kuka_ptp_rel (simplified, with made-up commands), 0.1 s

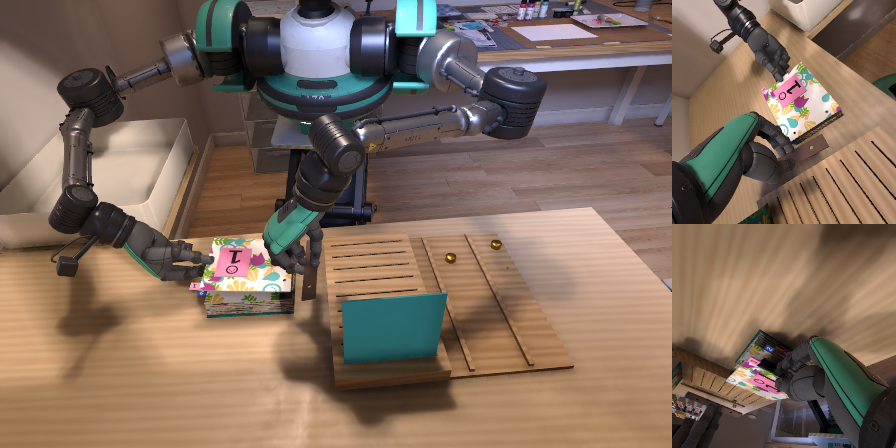R joints 83 59 -82 88 -52 72 -79, 514 -148 67, -15 98 -10, -7 -12 -99, 0, tips 14 41 124, 24 52 126, 6 54 125, -10 42 56, -22 42 51. L joints 100 31 -83 87 98 -74 -26, 540 37 111, -4 23 -97, -16 96 24, 6, tips 15 -34 124, 23 -53 125, 6 -57 126, -10 -42 56, -22 -42 51. Torso joints 173. Base. Camera 990 154 570, -76 -11 -64, -12 99 -3

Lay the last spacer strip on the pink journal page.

R: PTP_REL {A1 -0.01, A2 -0.16, A3 -0.10, A4 -0.05, A5 -0.29, A6 -0.08, A7 0.15}
L: GRIP(0.0)
